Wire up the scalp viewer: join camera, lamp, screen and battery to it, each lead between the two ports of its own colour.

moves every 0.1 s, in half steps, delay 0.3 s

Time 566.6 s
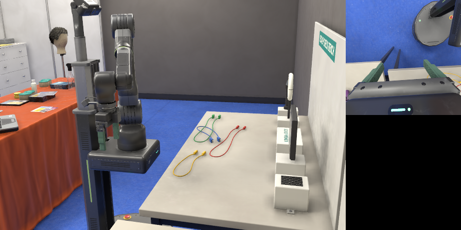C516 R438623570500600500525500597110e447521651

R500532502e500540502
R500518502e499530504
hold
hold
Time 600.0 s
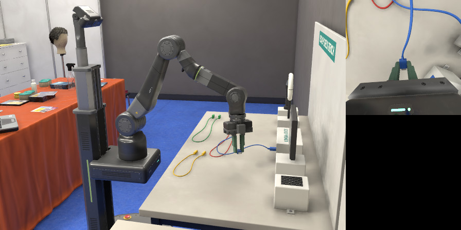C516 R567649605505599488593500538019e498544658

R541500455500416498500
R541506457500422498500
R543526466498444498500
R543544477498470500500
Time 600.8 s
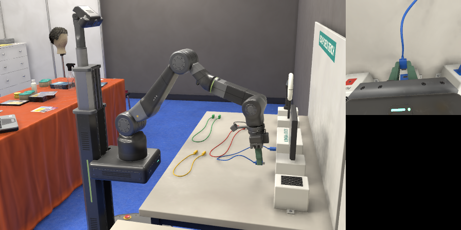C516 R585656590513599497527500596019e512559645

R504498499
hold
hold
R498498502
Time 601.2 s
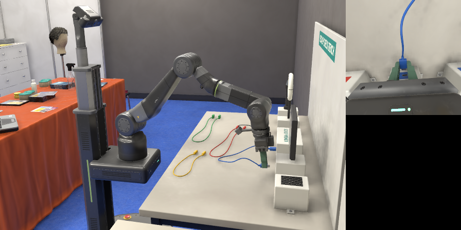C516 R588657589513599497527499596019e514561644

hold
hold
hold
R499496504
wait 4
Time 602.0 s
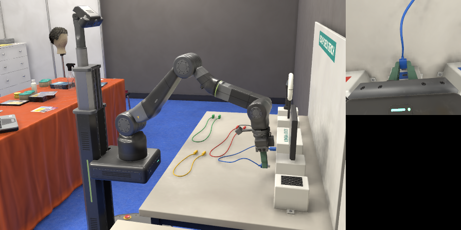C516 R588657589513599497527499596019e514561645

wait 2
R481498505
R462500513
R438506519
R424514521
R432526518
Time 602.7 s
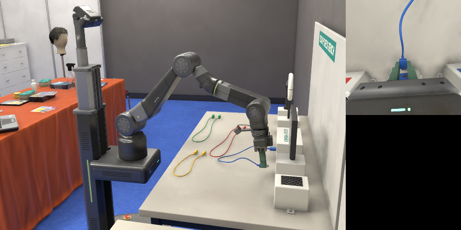C516 R584657590513599497527499596019e512559645

R452534514
R475534508
R490524504
R496514503
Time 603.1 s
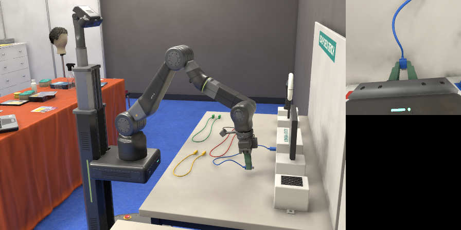C516 R571662593514599497527499596019e505553647

R498508502
hold
hold
R498498500498500500517
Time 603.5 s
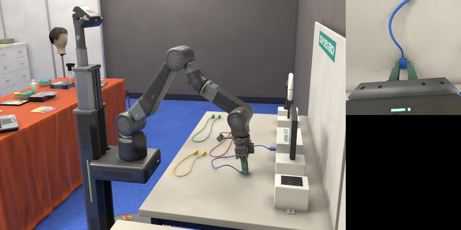C516 R570666594513599497527499596019e506554646

hold
hold
hold
hold
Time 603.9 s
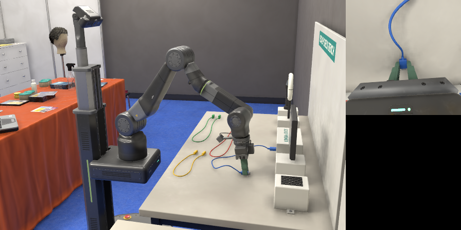C516 R570666594513599496527500596019e506554646

hold
hold
hold
hold
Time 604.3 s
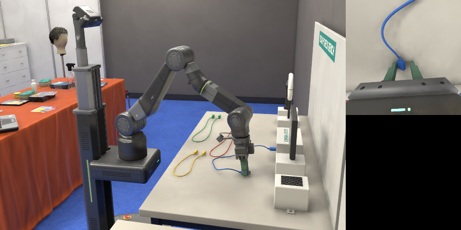C516 R570666594513599496527500596036e506554647

hold
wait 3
R500484502
R498468500500500500486
R492462489493500507500
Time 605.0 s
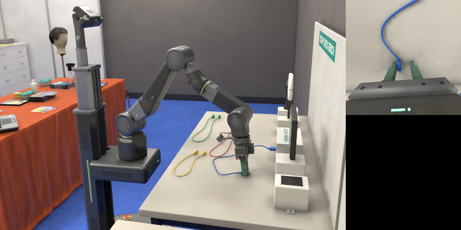C516 R570666594513599496527500596036e506554647

R486468476485502517500
R485478470480504524500
R483488470478506524500
R486498476483504517500
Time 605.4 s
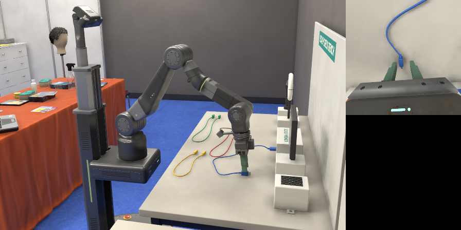C516 R569660591507599491528507596036e505552648

R492506487489502510500
R497510494
R498508500
R498510502
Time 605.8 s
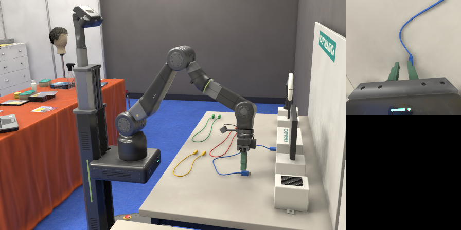C516 R566659586494598479529522593022e508554648

R498512502
R501508506502500500500
R502504510506500499500
R502506514517500495500
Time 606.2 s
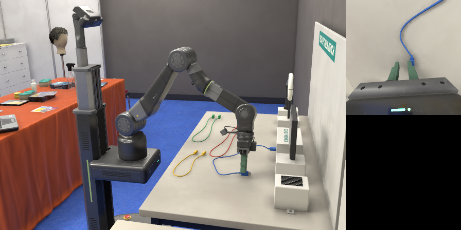C516 R566661586494597478529522593021e509555648

R503508516529500491500
R503510516536500488500
R503510518536500488500
R503510516536500488500
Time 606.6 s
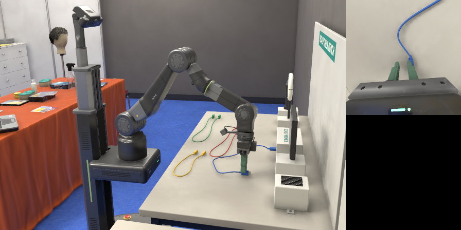C516 R567661588497599490529511595021e508556646

R504510513536500488500
R504510512533496488500
R502510512527492491500
R504508513517488495500
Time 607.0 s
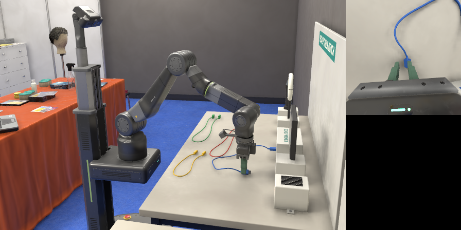C516 R568663591505598517529482594022e508559639

R505504515508484497500
R505498519495486497500
R505498517485492494500
R502500512478498490500
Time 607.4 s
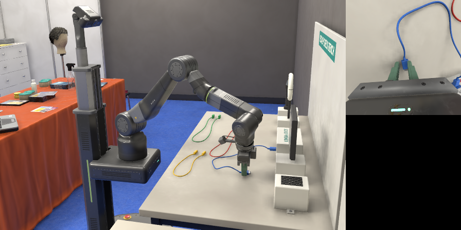C516 R569665593507595531520468593022e509563635

R499502506477502486496
R498502500482502489500
R500500500485502492500
hold
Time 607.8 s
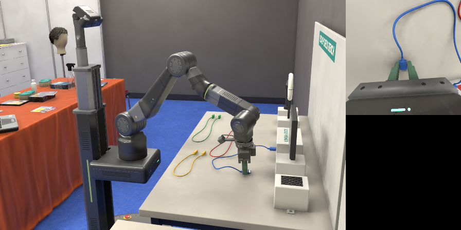C516 R569665596513597518515480597022e507557640

hold
hold
hold
hold
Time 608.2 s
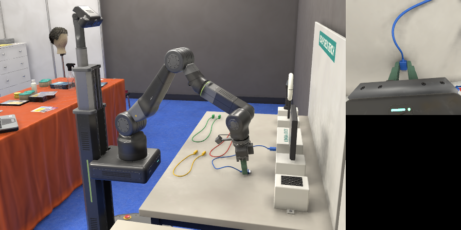C516 R570665596516598512516486598020e505555642

hold
hold
R498500500
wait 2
R498504500492500501500
R498508500484500503500
R498506502480500503500
R498506502482500503500
R498506502488500502500
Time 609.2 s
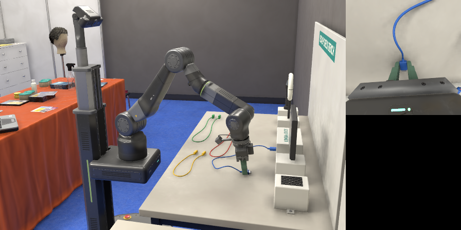C516 R569666595515599505516493599020e506554644

hold
R498504502
R498504502502500500490
R498504502500500500490
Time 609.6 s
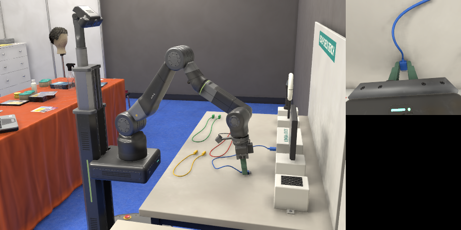C516 R569666595514599497516501599020e506553647

R498504502500500500490
hold
hold
hold
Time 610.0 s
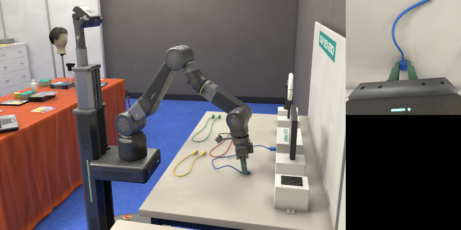C516 R570666595514599497516500599020e506553647

R498500502
R498484502
R500460502
R504430499500502500500
R513418496500506500500
R542438485500512500500
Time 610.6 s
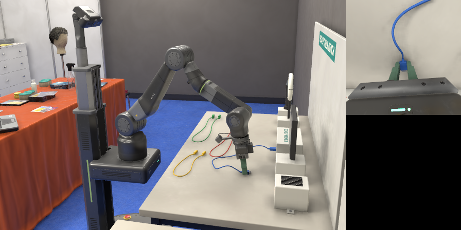C516 R570665595514599498515500599019e504552648

R569470474500518500500
R569512474500516500500
R550536483
R533532490
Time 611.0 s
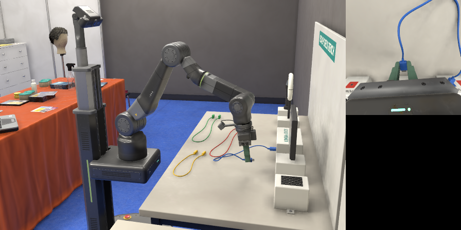C516 R576651593514599497522500598019e506553648

R523516494
R515504495
R510500498
R504498499
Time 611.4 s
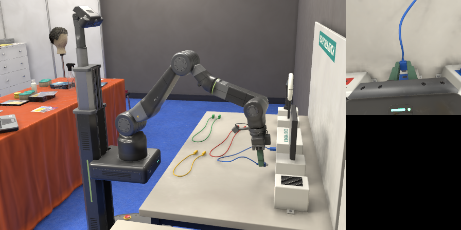C516 R587657589513599496527500596019e513560645

hold
hold
hold
hold
